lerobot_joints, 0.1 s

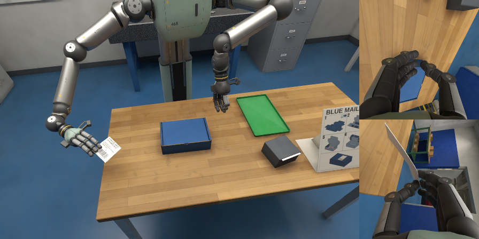R joints 28 71 -67 52 31 61 84, 572 -561 185, 74 65 -20, 15 14 98, 0, tips 0 -7 144, 23 4 146, 0 6 147, -23 2 145. L joints 96 20 -110 110 -71 -22 -2, 523 56 180, 35 0 -94, 94 -3 35, 3, tips 0 11 145, 23 -10 147, 0 -10 147, -23 -10 147. Torso joints 830. Base. Camera 1156 -338 869, -67 18 -72, 30 95 -4
{"right_j1.pos": 27.6, "right_j2.pos": 71.1, "right_j3.pos": -67.3, "right_j4.pos": 52.3, "right_j5.pos": 30.6, "right_j6.pos": 61.3, "right_j7.pos": 84.3, "right_grip.pos": 0, "right_thumb_x.pos": 0.0, "right_thumb_y.pos": -7.0, "right_thumb_z.pos": 144.0, "right_index_x.pos": 23.0, "right_index_y.pos": 4.0, "right_index_z.pos": 146.4, "right_middle_x.pos": 0.0, "right_middle_y.pos": 6.3, "right_middle_z.pos": 147.3, "right_ring_x.pos": -23.0, "right_ring_y.pos": 2.5, "right_ring_z.pos": 144.8, "left_j1.pos": 95.8, "left_j2.pos": 19.8, "left_j3.pos": -110.0, "left_j4.pos": 110.3, "left_j5.pos": -70.8, "left_j6.pos": -21.9, "left_j7.pos": -2.4, "left_grip.pos": 3, "left_thumb_x.pos": 0.0, "left_thumb_y.pos": 11.3, "left_thumb_z.pos": 144.5, "left_index_x.pos": 23.0, "left_index_y.pos": -10.1, "left_index_z.pos": 146.6, "left_middle_x.pos": 0.0, "left_middle_y.pos": -9.8, "left_middle_z.pos": 146.6, "left_ring_x.pos": -23.0, "left_ring_y.pos": -10.3, "left_ring_z.pos": 146.7, "t1.pos": 829.9, "forward.pos": 0.0, "left.pos": 0.0, "turn_left.pos": 0.0}

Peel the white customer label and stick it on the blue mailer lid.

{"right_j1.pos": 27.8, "right_j2.pos": 71.0, "right_j3.pos": -67.5, "right_j4.pos": 52.3, "right_j5.pos": 30.5, "right_j6.pos": 61.2, "right_j7.pos": 84.3, "right_grip.pos": 0, "right_thumb_x.pos": 0.0, "right_thumb_y.pos": -0.7, "right_thumb_z.pos": 141.2, "right_index_x.pos": 23.0, "right_index_y.pos": 2.7, "right_index_z.pos": 145.8, "right_middle_x.pos": 0.0, "right_middle_y.pos": -4.2, "right_middle_z.pos": 142.4, "right_ring_x.pos": -23.0, "right_ring_y.pos": 2.8, "right_ring_z.pos": 144.9, "left_j1.pos": 95.7, "left_j2.pos": 19.9, "left_j3.pos": -110.0, "left_j4.pos": 110.3, "left_j5.pos": -70.7, "left_j6.pos": -21.9, "left_j7.pos": -2.6, "left_grip.pos": 3, "left_thumb_x.pos": 0.0, "left_thumb_y.pos": 11.0, "left_thumb_z.pos": 144.8, "left_index_x.pos": 23.0, "left_index_y.pos": -10.2, "left_index_z.pos": 146.5, "left_middle_x.pos": 0.0, "left_middle_y.pos": -9.7, "left_middle_z.pos": 146.7, "left_ring_x.pos": -23.0, "left_ring_y.pos": -10.4, "left_ring_z.pos": 146.7, "t1.pos": 829.9, "forward.pos": -11.9, "left.pos": -8.0, "turn_left.pos": -4.2}
